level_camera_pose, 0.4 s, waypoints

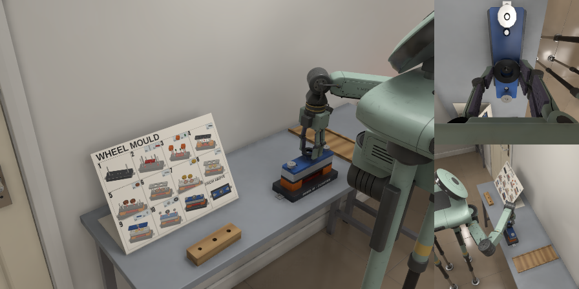R 316 722 1205, 0 100 0, 62 0 -78, 50. Base. Camera 865, 0 50 86, 100 0 0
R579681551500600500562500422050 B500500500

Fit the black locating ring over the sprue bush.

R579681551500600500562500422042
